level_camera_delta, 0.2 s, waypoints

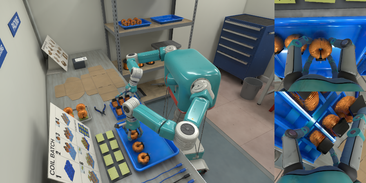R -86 761 971, -32 94 -15, -41 0 91, 77, tips 0 -45 123, 97 0 108, 0 45 123, -96 0 108. L -40 759 640, 1 100 0, -93 0 36, 56, tips 0 36 123, 35 0 123, 0 -33 123, -34 0 123. Base. Camera 1604, -1 58 81, 100 2 0

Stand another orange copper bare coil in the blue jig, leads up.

R500475499500499500499t500499500i501500499m500499500r500500500 L498456510507492497485t500482494i472499490m499525490r527499490 B500500500
